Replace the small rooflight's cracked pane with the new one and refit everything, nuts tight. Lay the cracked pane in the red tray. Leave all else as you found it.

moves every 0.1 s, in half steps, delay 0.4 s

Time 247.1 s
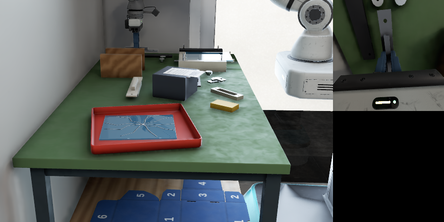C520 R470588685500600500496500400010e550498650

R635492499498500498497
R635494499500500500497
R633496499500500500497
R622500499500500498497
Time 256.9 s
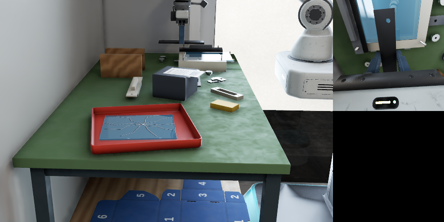C520 R518579660499600500496500400036e583459634

R516522479
R505516493
hold
R500504502
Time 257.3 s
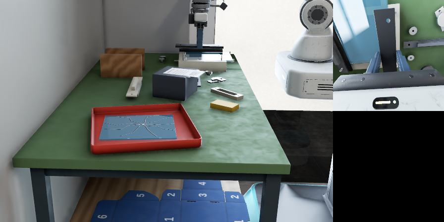C520 R532579643499600500496500400036e593452625

hold
hold
hold
R500502500
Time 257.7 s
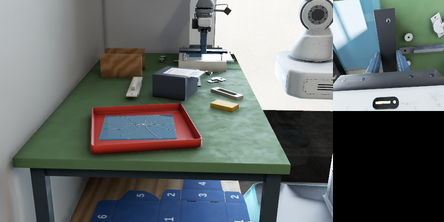C520 R536583639500600500496500400036e592452625

R498504500
R498508500
R500510500
R502512498
R500510500
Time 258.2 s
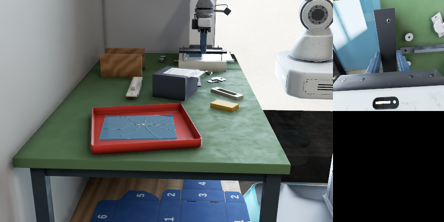C520 R536584639500600500496500400036e592453625

R500510500
R500512500
R500512500
R500510500
